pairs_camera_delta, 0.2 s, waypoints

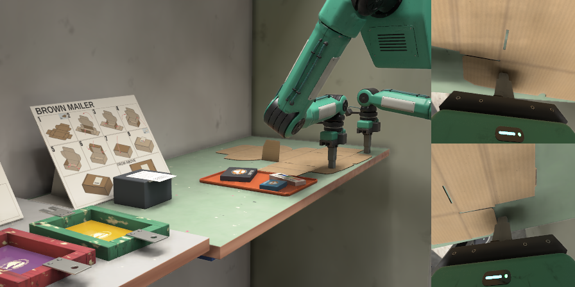R 594 27 2185, 2 98 17, 59 -15 79, 0. L 402 74 1926, 0 99 17, 60 -14 79, 0. Base. Camera 418, 0 -99 -17

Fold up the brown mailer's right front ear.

R: position x=-1 y=+5 z=+4 | L: position x=-1 y=+7 z=+1 rotation rx=-0.2 ry=+0.1 rz=+0.0 | base forward=+0 left=+0 turn_left=+0.0
